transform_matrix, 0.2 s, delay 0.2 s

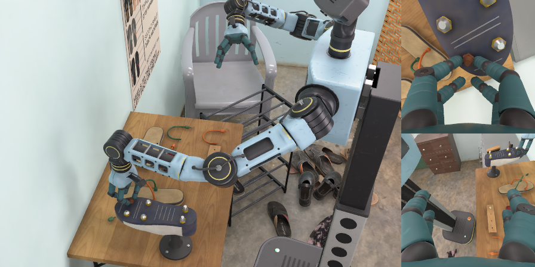R 389 -101 418, -30 80 -51, 95 24 -19, 112, tips 19 -66 131, 19 66 131, -19 66 131, -19 -66 131. L 571 412 181, 0 0 -100, 29 96 0, 14, tips 18 15 131, 19 -16 131, -19 -12 130, -19 12 130. Base. Camera -13 1266 1341, 27 -70 -66, -93 -37 0
right matrix: 0.036 0.952 -0.304 0.389 0.545 0.236 0.804 -0.101 0.837 -0.194 -0.511 0.418; gripper: 0.112; thumb: 0.019 -0.066 0.131; index: 0.019 0.066 0.131; middle: -0.019 0.066 0.131; ring: -0.019 -0.066 0.131
left matrix: -0.957 0.289 0.001 0.571 0.289 0.957 -0.002 0.412 -0.001 -0.002 -1.000 0.181; gripper: 0.014; thumb: 0.018 0.015 0.131; index: 0.019 -0.016 0.131; middle: -0.019 -0.012 0.130; ring: -0.019 0.012 0.130
base: 0.000 0.000 0.000

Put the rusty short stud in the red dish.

right matrix: 0.036 0.952 -0.304 0.389 0.545 0.236 0.804 -0.101 0.837 -0.195 -0.511 0.418
left matrix: -0.727 -0.686 0.000 0.566 -0.686 0.727 -0.002 0.431 0.001 -0.001 -1.000 0.182; gripper: 0.000; thumb: 0.018 0.009 0.129; index: 0.019 -0.006 0.128; middle: -0.019 -0.008 0.129; ring: -0.019 0.009 0.129
